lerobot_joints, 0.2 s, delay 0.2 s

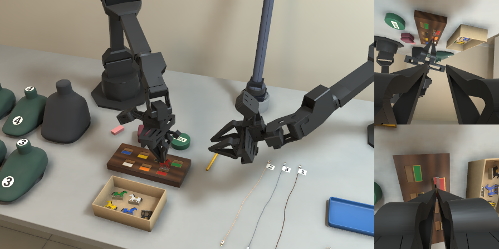R joints 41 17 101 -4 52 135, 402 -189 839, 16 7 -98, 99 -5 16, 0. L joints 44 29 84 77 39 -92, 414 -42 942, 5 -90 -42, 100 8 -5, 30. Camera 1137 121 1583, -75 -24 -62, -30 95 -1
{"right_j1.pos": 40.8, "right_j2.pos": 16.5, "right_j3.pos": 101.2, "right_j4.pos": -3.7, "right_j5.pos": 52.5, "right_j6.pos": 135.2, "right_grip.pos": 1, "left_j1.pos": 43.7, "left_j2.pos": 28.9, "left_j3.pos": 83.5, "left_j4.pos": 77.4, "left_j5.pos": 39.2, "left_j6.pos": -92.1, "left_grip.pos": 46}

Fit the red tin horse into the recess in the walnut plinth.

{"right_j1.pos": 40.5, "right_j2.pos": 18.1, "right_j3.pos": 100.1, "right_j4.pos": -3.4, "right_j5.pos": 53.8, "right_j6.pos": 134.8, "right_grip.pos": 0, "left_j1.pos": 43.7, "left_j2.pos": 28.9, "left_j3.pos": 83.5, "left_j4.pos": 77.4, "left_j5.pos": 39.2, "left_j6.pos": -92.1, "left_grip.pos": 45}
